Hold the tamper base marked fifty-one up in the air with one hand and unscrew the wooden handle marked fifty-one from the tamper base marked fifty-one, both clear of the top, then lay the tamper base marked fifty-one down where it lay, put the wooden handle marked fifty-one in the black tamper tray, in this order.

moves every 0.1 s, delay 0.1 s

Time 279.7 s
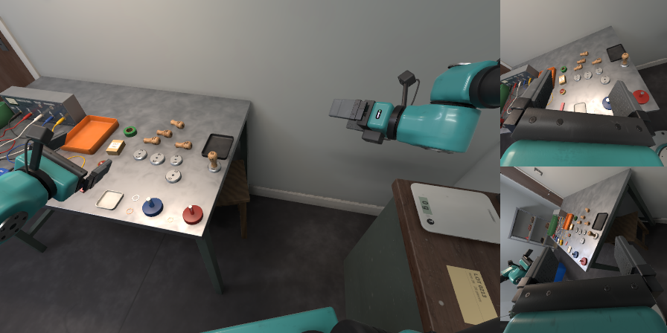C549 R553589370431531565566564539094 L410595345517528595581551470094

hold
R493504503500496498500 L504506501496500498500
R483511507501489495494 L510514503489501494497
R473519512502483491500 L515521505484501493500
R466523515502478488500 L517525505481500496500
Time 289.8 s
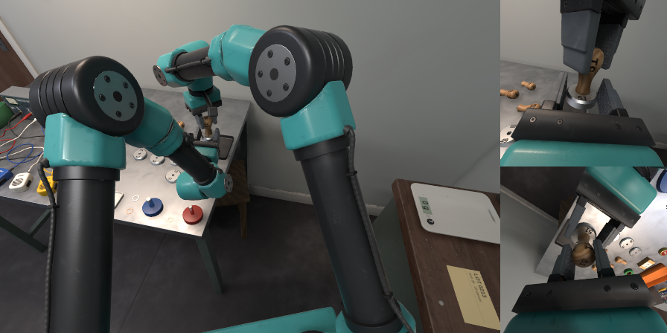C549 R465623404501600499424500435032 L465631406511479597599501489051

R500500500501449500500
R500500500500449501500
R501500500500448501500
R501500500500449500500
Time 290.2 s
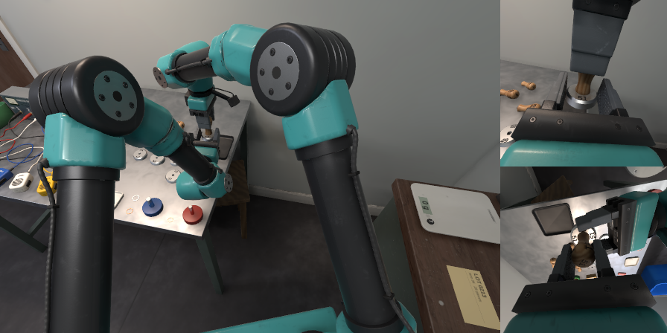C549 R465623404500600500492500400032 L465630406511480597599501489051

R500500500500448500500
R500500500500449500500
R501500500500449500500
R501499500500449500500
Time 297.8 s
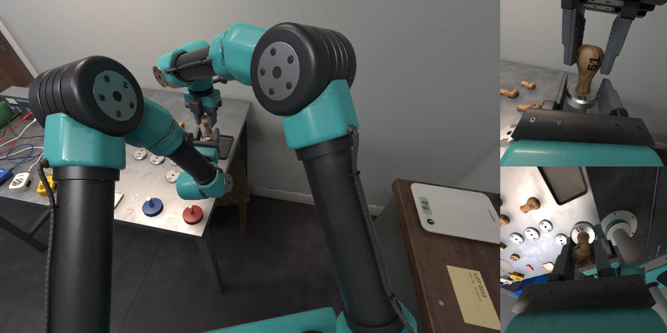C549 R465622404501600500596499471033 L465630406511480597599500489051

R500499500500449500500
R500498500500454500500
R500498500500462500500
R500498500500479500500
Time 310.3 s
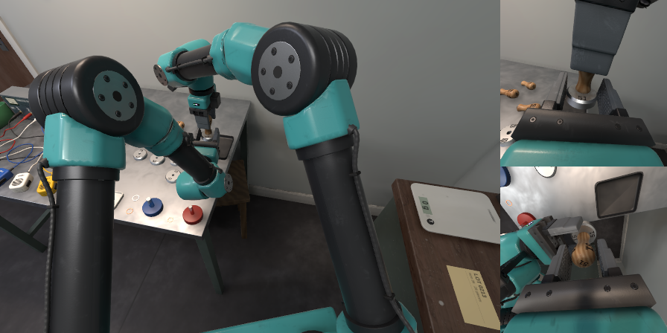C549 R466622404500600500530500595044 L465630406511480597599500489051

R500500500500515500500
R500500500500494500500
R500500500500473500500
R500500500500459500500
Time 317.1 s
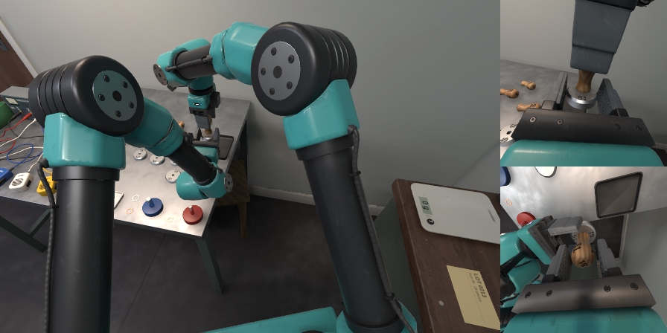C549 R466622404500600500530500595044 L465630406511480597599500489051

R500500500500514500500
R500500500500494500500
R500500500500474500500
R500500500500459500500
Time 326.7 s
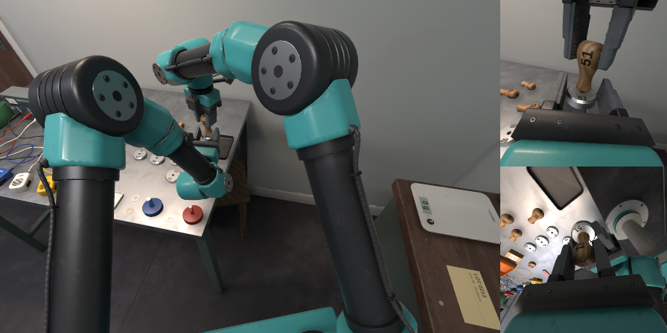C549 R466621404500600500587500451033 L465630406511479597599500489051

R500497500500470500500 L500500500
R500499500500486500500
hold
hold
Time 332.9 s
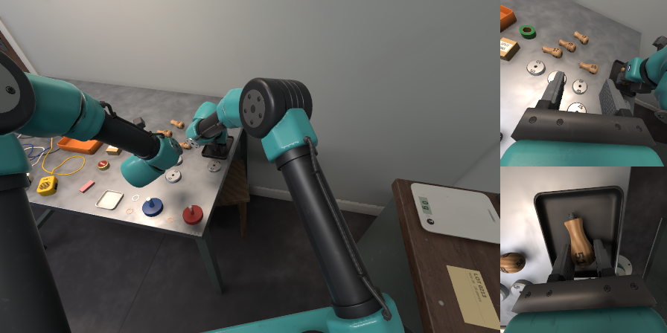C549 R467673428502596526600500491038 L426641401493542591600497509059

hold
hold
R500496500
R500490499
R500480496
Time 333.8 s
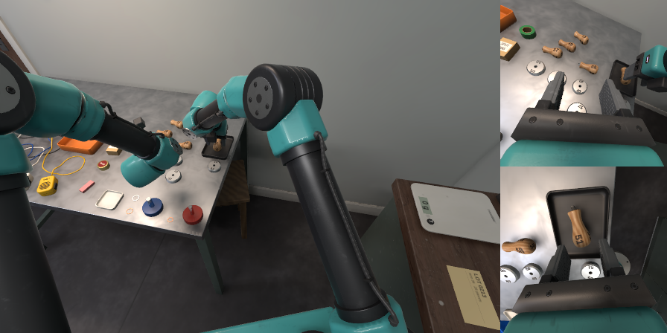C549 R468660425502596526600500491053 L426641401493542591600497509059

R508461483
R506470487
R504481492
R502491496
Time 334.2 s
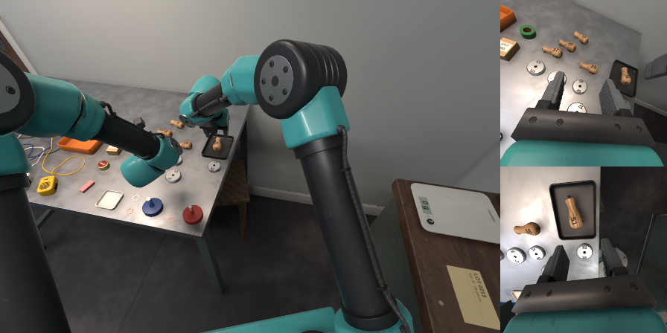C549 R470645419502597526600500491054 L426641401493542591600497509059

R500497498500500500503
hold
hold
hold
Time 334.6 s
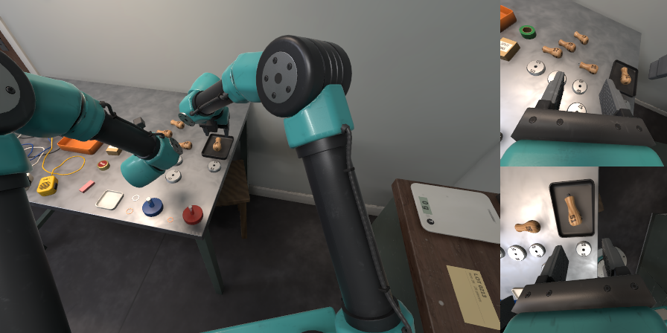C549 R471643418502597526600500491057 L426641401493542591600497509059

hold
hold
hold
hold
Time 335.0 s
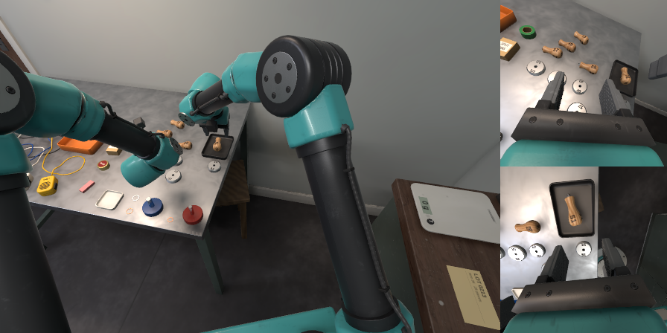C549 R471643418502597526600500491057 L426641401493542591600497509059

hold
hold
hold
hold
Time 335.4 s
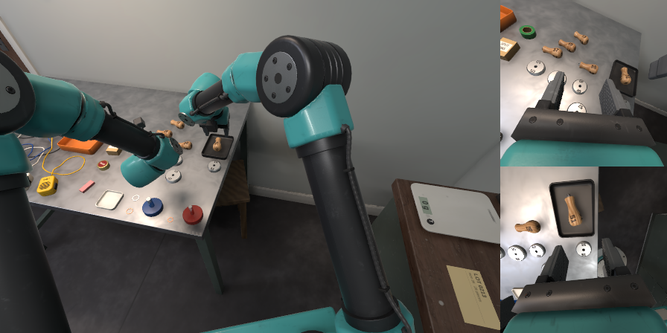C549 R471643418502597526600500491057 L426641401493542591600497509059

done
